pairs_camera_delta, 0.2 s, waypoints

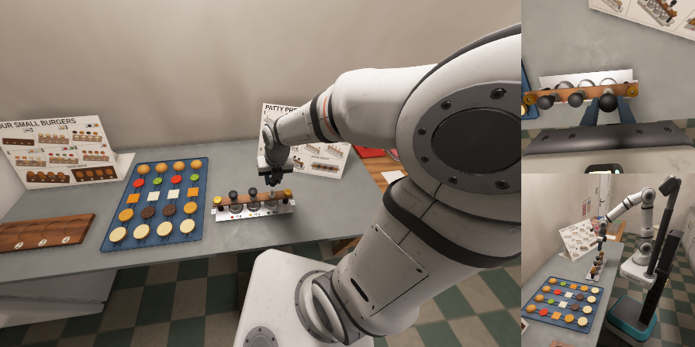R 45 26 632, -1 57 82, 99 -10 8, 32. Base. Head 15 52. Camera 684, 0 -62 -78

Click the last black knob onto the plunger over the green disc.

position x=+0 y=+15 z=+9 grip=-10 | base forward=+0 left=+0 turn_left=+0.0
